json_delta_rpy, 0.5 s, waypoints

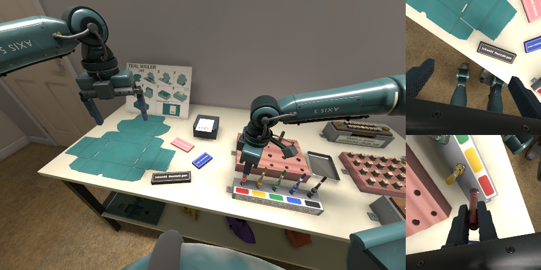R 383 -213 125, 0 -1 -100, -79 61 0, 14. L 506 139 281, 0 0 -100, 0 -100 0, 110. Base. Camera 113 -16 514, 76 -14 -64, -19 -98 0

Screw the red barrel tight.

{"right": {"position": {"x": 2.0, "y": 0.0, "z": 0.0}, "rotation": {"roll": 0.0, "pitch": -0.5, "yaw": -16.0}, "grip": 0.00}, "left": {"position": {"x": 0.4, "y": 0.0, "z": -0.3}}, "base": {"forward": 0.0, "left": 0.3, "turn_left": 0.0}}
